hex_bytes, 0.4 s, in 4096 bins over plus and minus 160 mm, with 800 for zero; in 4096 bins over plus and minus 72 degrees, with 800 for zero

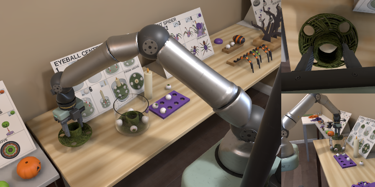R -290 713 738, 0 100 1, 63 0 77, 54. Base. Camera 788, -2 60 80, 100 4 0

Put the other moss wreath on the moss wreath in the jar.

65DAD54898008037DD989800800800
